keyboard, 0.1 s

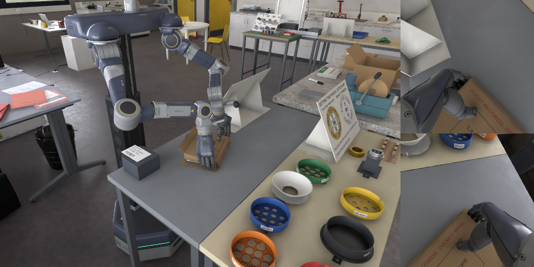R 58 690 970, 18 88 43, -4 44 -89, 63, tips 14 7 125, 21 84 125, 4 86 125, -12 86 122, -28 88 110. L 117 691 1138, -13 87 -47, -51 -47 -72, 61, tips 15 -9 124, 22 -85 125, 4 -85 125, -13 -86 122, -27 -85 110. Base. Camera 730, 0 50 86, 100 -1 0

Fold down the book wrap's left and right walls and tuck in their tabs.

R> d1 s1 k1 x15 L> f1 s1 x3 index 0 -1 0
